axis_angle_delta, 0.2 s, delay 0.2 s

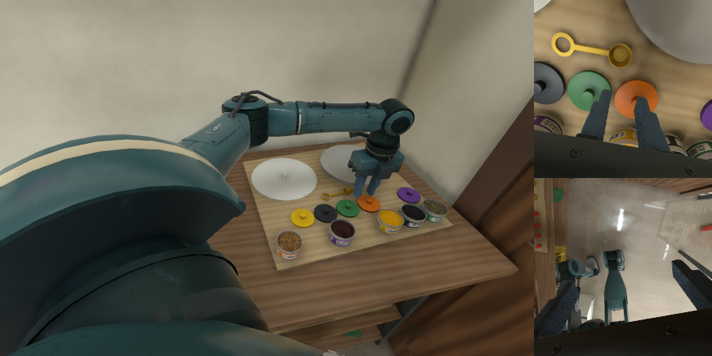R 338 -239 251, 0 0 -100, 1 -100 0, 110. L 544 299 53, -1 1 -100, 92 -38 -2, 29. Base. Head 55 40. Camera 77 70 484, 43 63 -65, 82 -57 0

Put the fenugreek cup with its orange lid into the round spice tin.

right position: 0.0 0.0 0.0
left position: 1.4 -1.6 -0.6; rotation: -0.05 -1.00 -0.05 0.4
